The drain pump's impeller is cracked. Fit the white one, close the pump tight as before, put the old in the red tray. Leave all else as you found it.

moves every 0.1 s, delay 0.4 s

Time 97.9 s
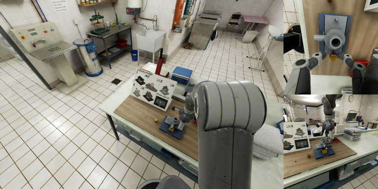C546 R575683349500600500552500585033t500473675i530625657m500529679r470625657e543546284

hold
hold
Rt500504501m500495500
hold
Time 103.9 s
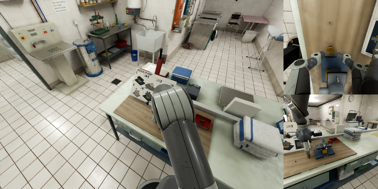C546 R532696371502600502553497585035t500470676i530625657m500528678r470622659e521561295

R501519500
R500520501
R500515500
R501508500
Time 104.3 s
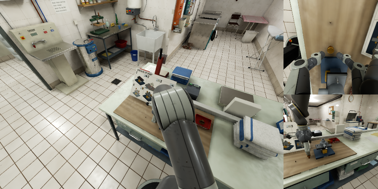C546 R532698371502600503553497585035t500470676i530625657m500528678r470622659e521562296

hold
hold
hold
Rt500504500m500495500r500503497
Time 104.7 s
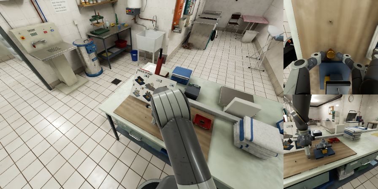C546 R532704371502600503553497585035t500470676i530625657m500528678r470622659e521566299

Rt500505500
Rm500495500
Rt500505500m500494500r500503497
Rt500505500m500495500
Rt500499500m500494500
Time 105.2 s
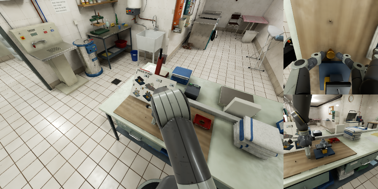C546 R532705371502600503553497585030t500472676i530625657m500525678r470622660e521566299

Rt500502499i500499501m500495498r500503497
Rt500506498i500493506m500489496r500499500
R500499499t500511496m500486494r500495504
R500492499i500492506r500493505
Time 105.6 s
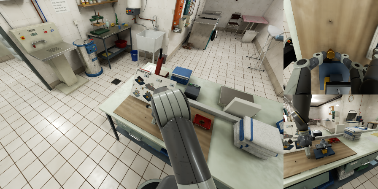C546 R532705371502600503553497585023t500475676i530625657m500522679r470621660e521566299

R500482500500499500500t500511497i500492506m500486495r500495504
R501469500500496500500i500492506r500497502
R502459499500493500500i500492505r500499501
R506453498500491500500i500492505e507476480
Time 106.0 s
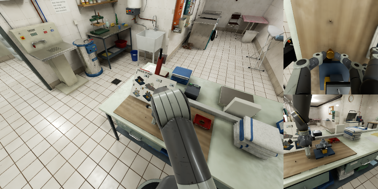C546 R532704370502600503553497585021t500475676i530619662m500520678r470615665e521566299

R510452497499489500500i500492505r500498501e509476480
R516459496499489500500i500492505
R523470495499489500500i500492505
R530484493499489500500i500493503r500496502
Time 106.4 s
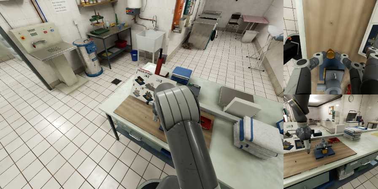C546 R532690370502600504546496589021t500476676i530609669m500520678r470609669e523558294

R534495492500489500500
R531503492500489500500i500497501r500495503
R524507494499490500500i500498501r500495503
R513508497499494500500
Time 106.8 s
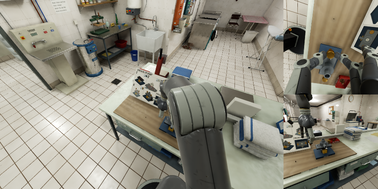C546 R541674369501600504530496595021t500476676i530600674m500520678r470607671e528549286

R504507499
R500504499
hold
hold
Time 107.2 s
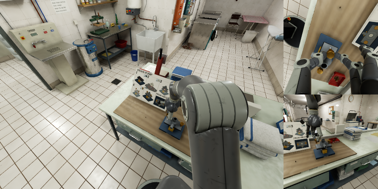C546 R552676365500600503515497599021t500476676i530596676m500520678r470601674e536547286

hold
hold
R500501500
R501503500
R501504500
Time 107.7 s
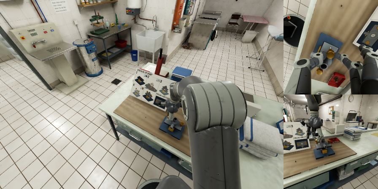C546 R553677365500600503515497599021t500476676i530595676m500520678r470600675e537548286

R500505500
R500505500
R500504500
R500502500
hold
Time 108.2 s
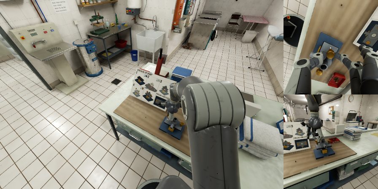C546 R553679365500600503515497599021t500476676i530595676m500520678r470600675e537548287

hold
R500503500
R500505500
R501505500
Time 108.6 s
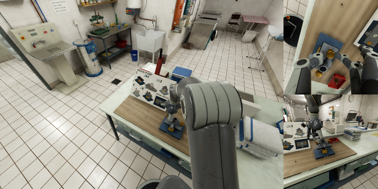C546 R553680365500600503515497599021t500476676i530595676m500520678r470600675e537549288

R501504499501503500500
R500503500501522501500
R500503500500540501500
R500503500500530501500
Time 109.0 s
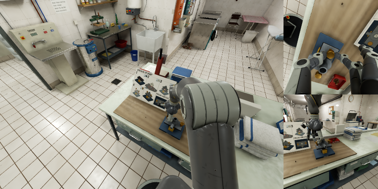C546 R553682365500600503515497599021t500476676i530595676m500520678r470600675e537550289

R500503500500511500500
hold
hold
Rt500507497m500489496
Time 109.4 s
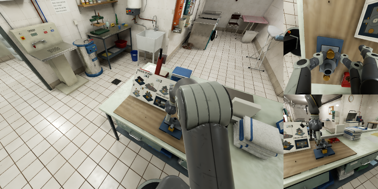C546 R553682366501600503549497587021t500476676i530595676m500520678r470600675e534550289

Rt500502499m500496499
Rt500499500m500501500
Rt500498500m500502500
Rt500497500m500503500
Rt500497500m500503500
Rt500497500
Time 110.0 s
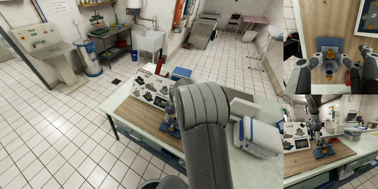C546 R553682366501600503553497585022t500475675i530595676m500520678r470600675e533551289

Rt500499500i500505497m500503500r500504497
Ri500516491r500513491
R497499495498500501500t500501500i500517491r500515490
R495498489496500501500i500516490r500516489e495499497
R502498484i500514490r500512492
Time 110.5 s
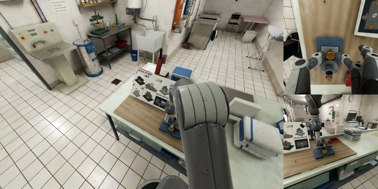C546 R553683365501600503553497585030t500471676i530595676m500524678r470600675e533551289

R510499485i500511492r500509493
R519500503m500492498
R520500524m500492498
R504501525i500501499m500498499
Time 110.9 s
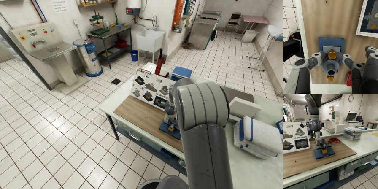C546 R552682363500600501553499585034t500472676i530612667m500529679r470614665e532551289

R486501514i500501499r500501499
R477499513m500501501r500501499
R476500517i500501499
R478501499t500509498
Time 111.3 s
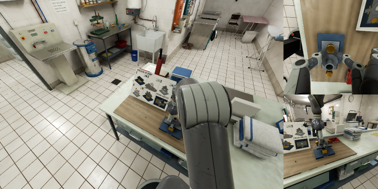C546 R558682365500600500553500585031t500472676i530623659m500526678r470623659e535552291

R481500475t500509498
R496498472t500503500
R513498485i500501499
R522502487t500498500m500492497
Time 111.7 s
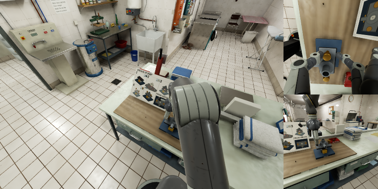C546 R552682370500600499552501585036t500466677i530623658m500526678r470624658e533555293

R522501484m500488497
R521499503t500499500m500487496e506506508
R520500529m500491497
R506502529m500498500
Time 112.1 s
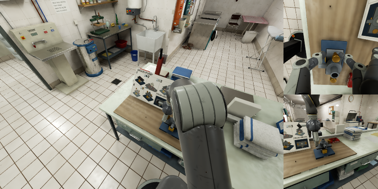C546 R551682362500600501552499585039t500473676i530624657m500535680r470624657e533549287

R489501514m500502501r500501499
R478499513
R474500518t500507499m500502501
R474500500t500511498
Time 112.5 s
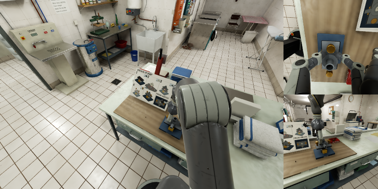C546 R558682366500600500553500585028t500472676i530625657m500523677r470624657e535552292

R480500474t500512497
R496498470t500504499
R513499484t500499500
R522502487
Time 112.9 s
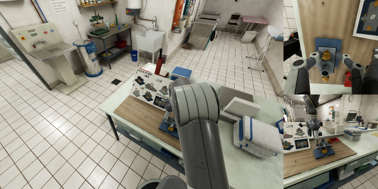C546 R552682371500600499552501585037t500464677i530625657m500525678r470625657e533555294

R522501484m500488497
R521499503m500486496
R520499528m500489497
R506502529m500497499
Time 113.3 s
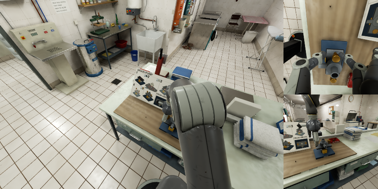C546 R550682363500600501552499586039t500474675i530625657m500536680r470625657e532550288

R488501515m500502501e490509507
R478499513m500504502
R474500517t500506499
R474501500t500511498
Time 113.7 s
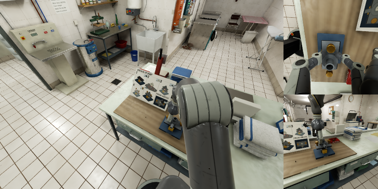C546 R559682365500600500552500585027t500472676i530625657m500523677r470625657e536552291

R480500474t500511498m500501500
R496498471t500504499
R513498484t500500499
R523502486t500498500
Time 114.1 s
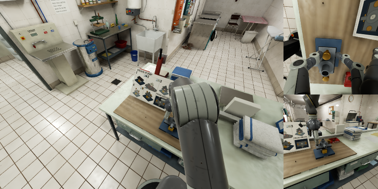C546 R552682371500600499552501585037t500464677i530625657m500525678r470625656e532555294

R523501484m500488497
R522499503m500486497
R520499529m500489497
R506502529m500497499
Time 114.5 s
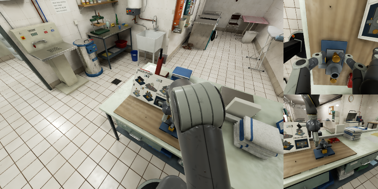C546 R549682363500600501552499586039t500473675i530625657m500536680r470625656e531550288

R488501515m500502501
R477499513m500504501
R474501517t500506499
R474501500t500511498
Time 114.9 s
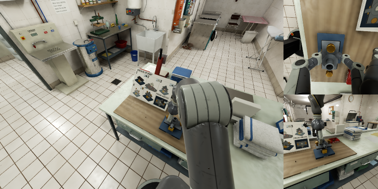C546 R559682366500600500553500585028t500472675i530625657m500523677r470625656e536552292

R480500474t500512498e486485481
R496497470t500505499
R512498483t500500501
R522502487t500498500m500491498
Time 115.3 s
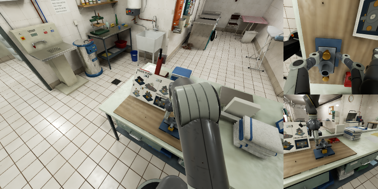C546 R552682371500600499552501585038t500464677i530625657m500525678r470625656e533555294

R521501483m500486497
R516499494t500499500m500486497
R512500511m500489497
R510502513m500492498
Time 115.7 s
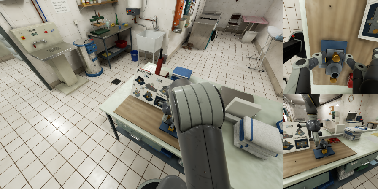C546 R551682362500600501552499585040t500473676i530625657m500536680r470625656e532549287

Rm500499500
Rm500504501
Rm500505502
Rm500504501
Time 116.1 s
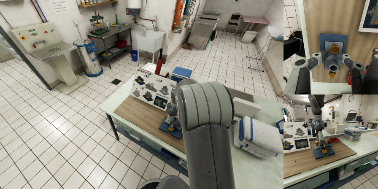C546 R557682362500600500552500585028t500472676i530625657m500523677r470625656e535550289

R501500500
hold
R501500500
hold
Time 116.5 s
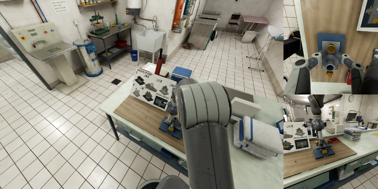C546 R557683363500600500553500585029t500472676i530625657m500524677r470625656e535551290

hold
hold
R506500509
R509500518
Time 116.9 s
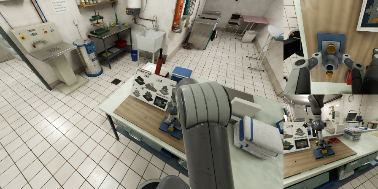C546 R557683363500600500553500585030t500472676i530625657m500526678r470625656e535551290

R499501516
R486501510
R479501514t500505499
R476501518t500507499
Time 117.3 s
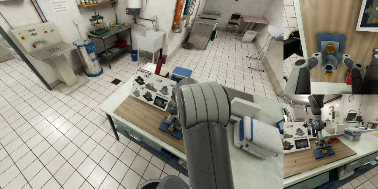C546 R558683365500600500553500585031t500472676i530625657m500526678r470625656e535552291

R475501500t500512498
R479501475t500514497
R495498471t500506498
R513498484t500500499e503493493
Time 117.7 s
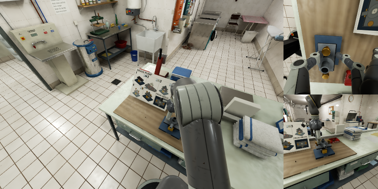C546 R554683370500600499552501585040t500462677i530625657m500526678r470625656e532556295

R522502486t500497501
R521501485m500488497
R521499504m500487497
R520499529m500491498
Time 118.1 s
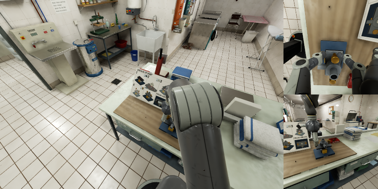C546 R548682364500600501552499585038t500475675i530625657m500536680r470625656e531551289

R506502528m500496500
R488501515m500502501
R479500513t500505499m500504501
R476501517
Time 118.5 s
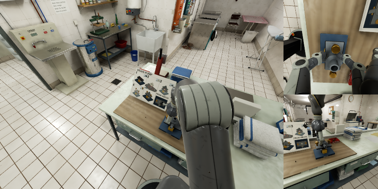C546 R556682362500600501552500585030t500472676i530625657m500526677r470625656e534550290

R476501500t500511498
R480500475t500513497
R495498471t500506499
R512498484t500501500
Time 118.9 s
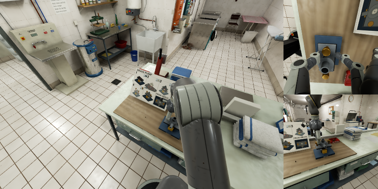C546 R553683370500600499552501585038t500463678i530625657m500525678r470625656e532556295

R522502486t500498501m500491498
R521501484m500487497
R520499503t500498500m500486497e505505507
R519499527m500490498
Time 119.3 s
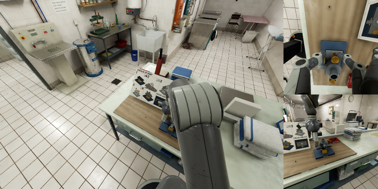C546 R547682364500600501552499585037t500474675i530625657m500534680r470625656e531551289

R505502527
R488501514m500502501
R479499512m500505501
R476500516t500505499
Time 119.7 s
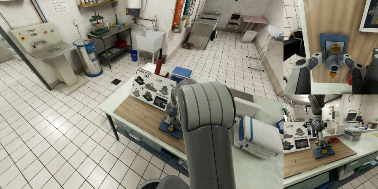C546 R556682362500600501552500585030t500473676i530625657m500526678r470625656e534550290

R478501501t500508499
R483500478t500509498
R497498475t500504499
R513499486t500501500
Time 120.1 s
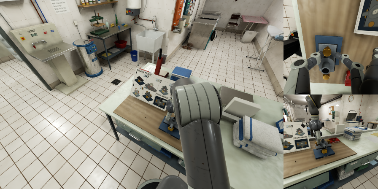C546 R553683370500600499552501585036t500465677i530625657m500524678r470625656e532555295

R522502487t500499500m500493498
R521501485m500490498
R519498503m500490498
R517499524m500495499
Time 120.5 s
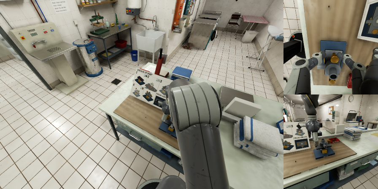C546 R548683365500600501552499585036t500473675i530625657m500533679r470625656e530551290

R504503524m500498500
R487502513m500501500
R480499513m500502501
R477500517
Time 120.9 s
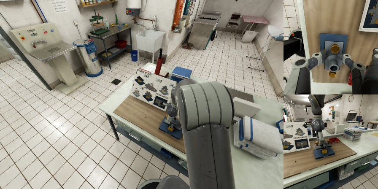C546 R556682362500600501552500585030t500472676i530625657m500526678r470625656e534550290

R478501501t500508499e486498494
R482500478t500510499
R496498475t500504500
R514499485t500501500
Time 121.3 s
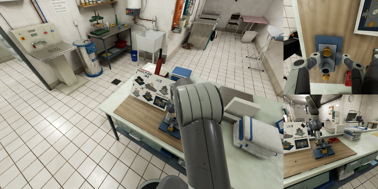C546 R554683369500600499553501585036t500465677i530625657m500525678r470625656e533555295

R522502487t500499500m500493498
R521501485m500490497
R519498503t500499500m500490497
R518499524
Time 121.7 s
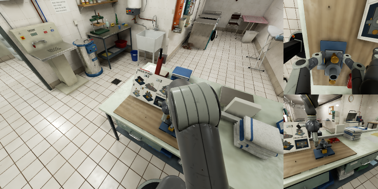C546 R548682365500600501552499585036t500473676i530625657m500532680r470625656e530552290

R504502524m500498500
R488502513m500501501
R480500513m500502501
R477501517t500505499m500502501
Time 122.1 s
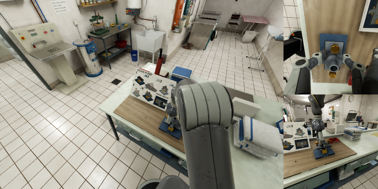C546 R556682362500600501552500585030t500472676i530625657m500526678r470625656e534550290

R477501501t500508498
R482500478t500510498m500501500
R497498475t500505499
R512499488t500501500
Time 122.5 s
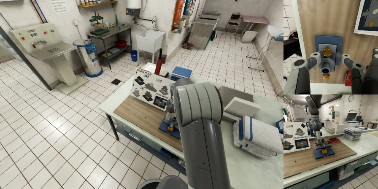C546 R555683369500600499552501585036t500465677i530625657m500524678r470625656e533555295

R518501500t500499500m500493498e504501503
R513500505m500490498
R505499505
Rm500499500
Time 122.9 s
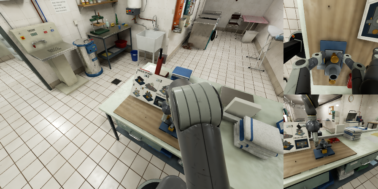C546 R548683365500600501552499585036t500473676i530625657m500533680r470625656e531551290

R501500501
hold
Rt500504500m500496500
hold
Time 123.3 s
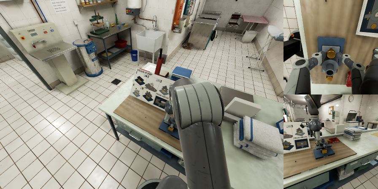C546 R553683365500600500553500585029t500472676i530625657m500525678r470625656e532552291

Rt500504500m500495500
Rt500499500m500495500
Rt500504499m500494498r500499501
Rt500512496i500494505m500483493r500495504
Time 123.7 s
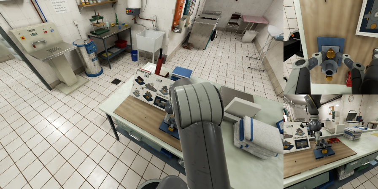C546 R553683365500600500553500585029t500473676i530625657m500525678r470625656e532553291

Rt500520492i500493506m500473487r500493506
Rt500522491i500493506m500469485r500492506
R500499500500503500500t500522491i500492506m500468485r500492506
R500499500500518500500i500492506m500468484r500492506
R500499500500535500500t500522491i500492506m500467484r500492505
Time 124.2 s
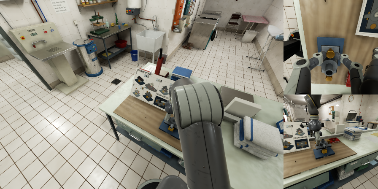C546 R553683365500600500553500585021t500475676i530624658m500520678r470624658e532553291

R500499500500542500500t500524490i500492505m500466483r500492505
R500499501500540500500i500492505r500492505
R500499501500525500500i500492505r500492504
R501499502501509500500i500492505r500492504
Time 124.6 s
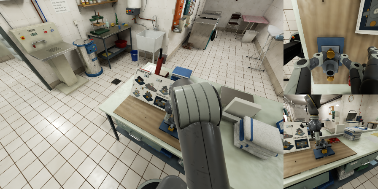C546 R553683365500600500562500578019t500477675i530614665m500519677r470614665e531553291

R501499502r500493504
hold
Rt500518493i500499500m500474488
Rt500506498i500501499m500491497r500501499
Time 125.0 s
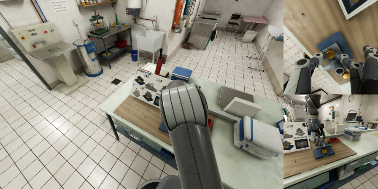C546 R553683365500600500594500535019t500477675i530604672m500519677r470603672e525555291

Rt500499500i500502499m500501500r500503498
Rt500498500m500502500
Rt500497500m500503500
Rt500497500m500504500
Rt500488500i500511493m500513500r500512493
